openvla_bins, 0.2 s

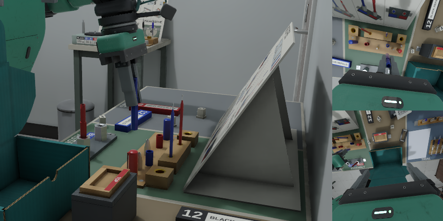R -171 -141 509, -4 96 29, -25 27 -93, 110. L -60 -23 776, 17 96 22, -29 26 -92, 11. Camera 1156, 4 -96 -28

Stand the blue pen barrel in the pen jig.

128 128 128 128 128 128 255 106 120 159 128 128 128 0
